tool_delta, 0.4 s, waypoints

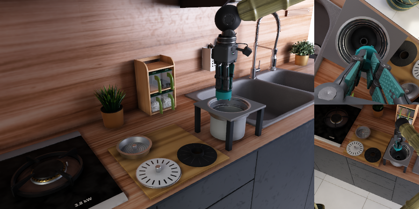R 230 295 851, -1 100 0, -67 0 -74, 13. Camera 507, -2 39 92, 100 6 0

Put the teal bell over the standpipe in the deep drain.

R514485508501501500489
